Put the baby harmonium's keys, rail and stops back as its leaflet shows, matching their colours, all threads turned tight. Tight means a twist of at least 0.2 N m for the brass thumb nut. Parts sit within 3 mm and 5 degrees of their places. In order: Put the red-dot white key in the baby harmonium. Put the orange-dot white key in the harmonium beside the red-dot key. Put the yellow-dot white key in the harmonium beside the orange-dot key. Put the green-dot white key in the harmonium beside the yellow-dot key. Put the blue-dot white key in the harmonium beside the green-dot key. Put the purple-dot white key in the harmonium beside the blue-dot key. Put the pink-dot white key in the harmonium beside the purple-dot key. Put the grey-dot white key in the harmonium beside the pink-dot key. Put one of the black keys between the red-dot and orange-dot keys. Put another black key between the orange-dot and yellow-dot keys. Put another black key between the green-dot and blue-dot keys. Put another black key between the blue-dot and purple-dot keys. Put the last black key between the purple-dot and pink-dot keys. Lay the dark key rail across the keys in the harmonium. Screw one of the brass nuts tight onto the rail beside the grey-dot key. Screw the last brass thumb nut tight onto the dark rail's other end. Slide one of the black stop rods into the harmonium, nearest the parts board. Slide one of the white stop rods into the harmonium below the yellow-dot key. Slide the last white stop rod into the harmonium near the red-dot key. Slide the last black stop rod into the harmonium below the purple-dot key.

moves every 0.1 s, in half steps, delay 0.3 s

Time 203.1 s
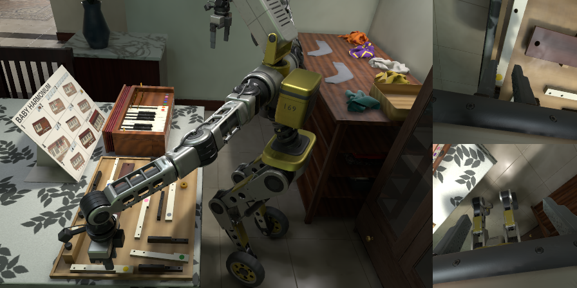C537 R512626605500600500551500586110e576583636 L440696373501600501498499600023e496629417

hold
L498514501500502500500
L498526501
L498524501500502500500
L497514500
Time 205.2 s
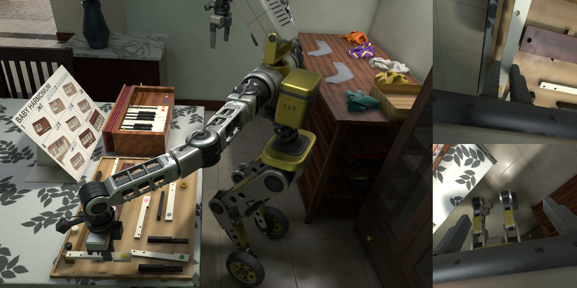C537 R512626605500600500551500586110e576583636 L439686375499600500499500600015e499628415

L505442612e524504492
L504454621
L504462625
L505468630
L505472630
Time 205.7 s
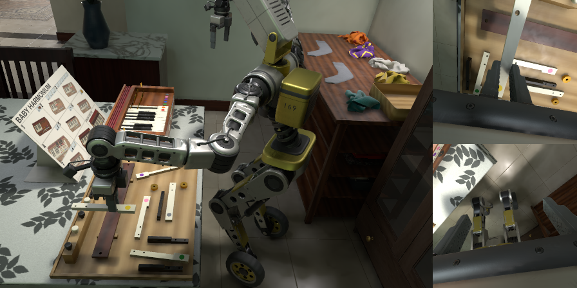C537 R512626605500600500551500586110e576582636 L440665399499600499499501600015e509628411

L505478632
L505482632
L505486632
L506488631
L506492631
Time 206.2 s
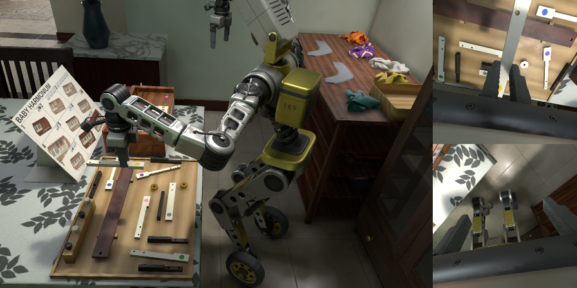C537 R512626605500600500551500586110e576582636 L441657434499600499499501600015e506627412

L505494632
L504496631
L505498630
L505500630e430488571
L504502628
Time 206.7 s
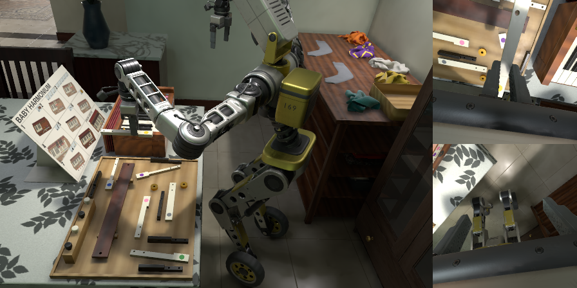C537 R512626605500600500551500586110e576582636 L441654470500600500499500600015e490625420

L504504628
L504508628
L504512628
L504514628
L503518626
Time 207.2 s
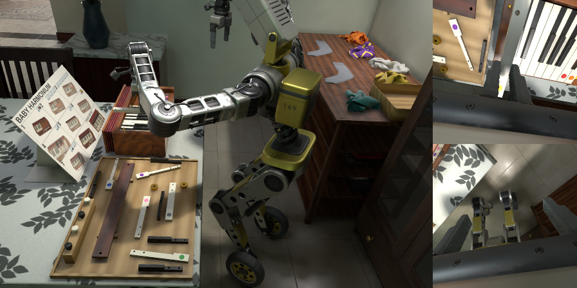C537 R512626605500600500551500586110e576582636 L442655506500600500499500600015e470623441

L504524625
L503532624
L503540616
L501546590
L501548559
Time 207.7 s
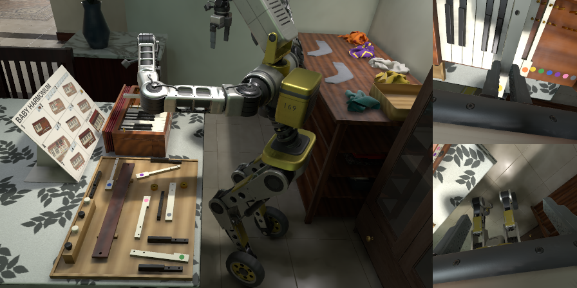C537 R512626605500600500551500586110e576582636 L443660542501600500499500600015e459623471

L500544530
L497536510
L498522501
L499508498
hold
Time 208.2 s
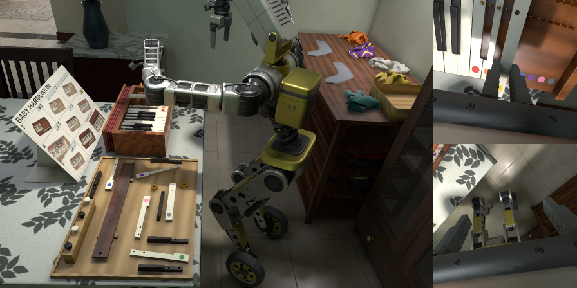C537 R512626605500600500551500586110e576582636 L444672560500600500499500600015e458627490

hold
L500504500500498500500
L501508502
L501510502
L500508500
L500510500
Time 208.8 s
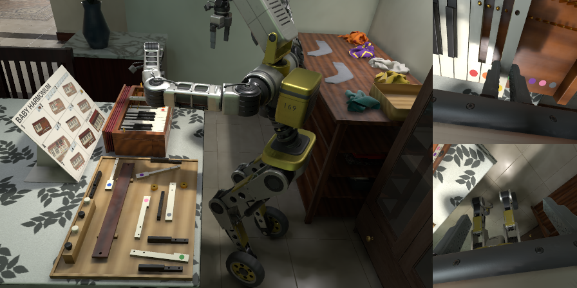C537 R512626605500600500551500586110e576582636 L443674560500600500498500600015e458628490

L500512500
L500514500
L500514500
L499514498
L499512498500502500500
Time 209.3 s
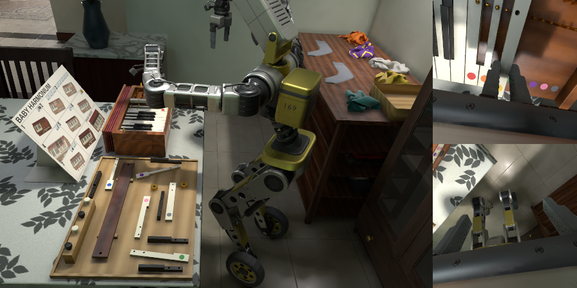C537 R512626605500600500551500586110e576582636 L443677560500600500498500600015e458630490

hold
hold
hold
L500500500500500500510
L500500500500500500506
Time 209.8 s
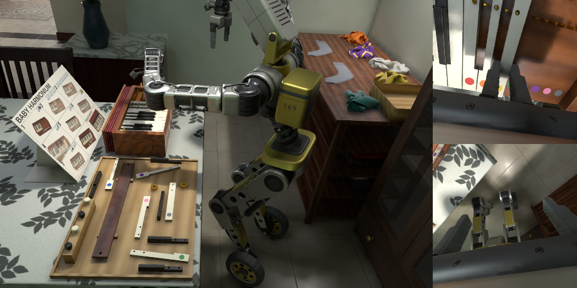C537 R512626605500600500551500586110e576582636 L443681560500600500499500600015e458631490

hold
hold
L500482497
L500450497
Re501500502 L501424484e499458488
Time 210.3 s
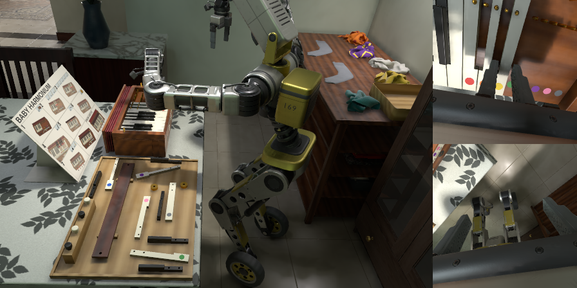C537 R512626605500600500551500586110e576582636 L443681560500600500499500600021e458631489

L505414462
L508418433500502500503
L509432404e504462410
L512450387e511466393
L513466379499502498500
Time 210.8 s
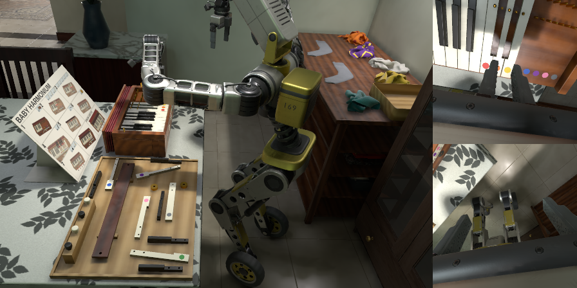C537 R512626605500600500551500586110e576582636 L444664554500600500499500600021e458624486

L513476375499504498500
L512486373
L514492373499502498500
L514496373499504498500
L513502372
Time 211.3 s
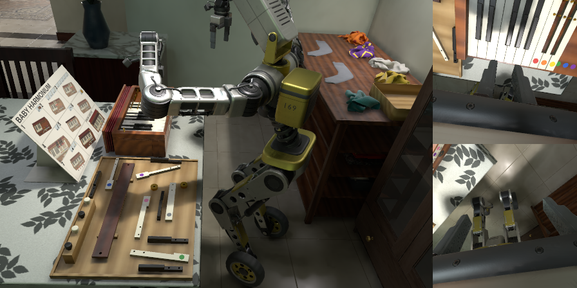C537 R512626605500600500551500586110e576582636 L448652522499600501502499600024e462618457

L513506372
L514510373499502498500
L514512373497504500500
L512514373
L513518375500502500500
